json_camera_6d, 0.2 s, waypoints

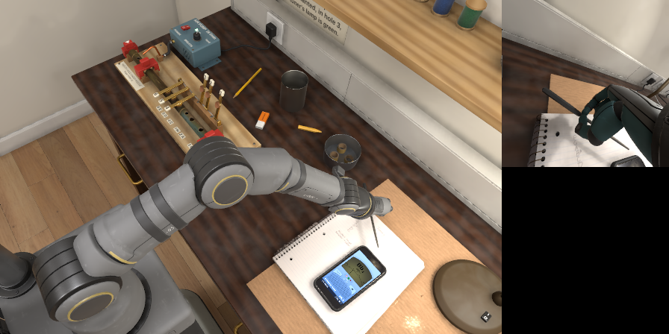R 296 111 960, 3 35 94, 100 -1 -2, 0, tips 15 32 90, 16 44 92, 5 38 52. Base. Camera 884, 0 -56 -83
{"arm": {"position": [0.296, 0.111, 0.960], "rotation": [-0.004, -0.936, 0.353, 1.000, -0.013, -0.023], "gripper": 0.000, "thumb": [0.015, 0.032, 0.090], "index": [0.016, 0.044, 0.092], "middle": [0.005, 0.038, 0.052]}, "base": [0.000, 0.000, 0.000]}

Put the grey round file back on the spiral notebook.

{"arm": {"position": [0.295, 0.121, 0.977], "rotation": [0.004, -0.929, 0.370, 1.000, -0.007, -0.028], "gripper": 0.000, "thumb": [0.015, 0.038, 0.086], "index": [0.017, 0.038, 0.088], "middle": [0.005, 0.038, 0.052]}, "base": [0.000, 0.000, 0.000]}
